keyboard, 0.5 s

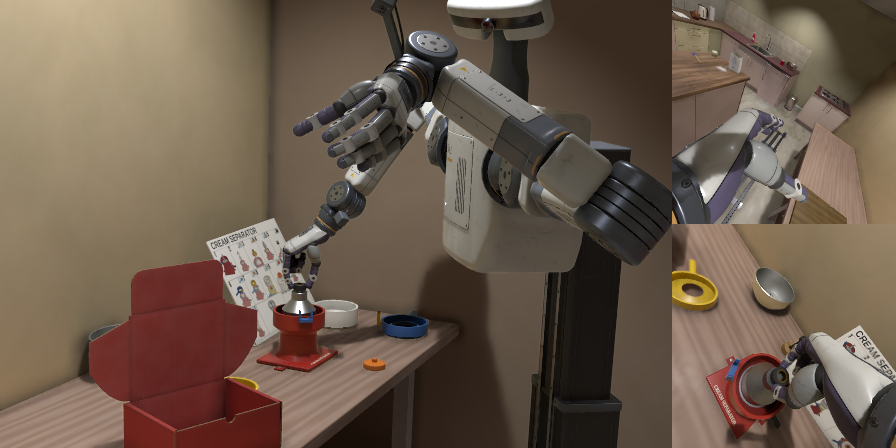R -68 538 2188, 0 100 0, -100 0 -8, 14, tips 14 26 124, 15 67 126, 7 43 73, -9 40 65, -21 39 59. L -18 97 1116, -84 46 -29, -33 -1 94, 96, tips 15 12 123, 21 -106 124, 4 -106 125, -13 -107 122, -28 -104 102. Base. Camera 723, 1 18 98, 100 -3 0

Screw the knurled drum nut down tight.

R> a2 f1 w2 e56 x14 thumb 1 7 -2 index 1 -5 -2 middle 0 0 -4 ring -1 0 -4 little 1 1 -3
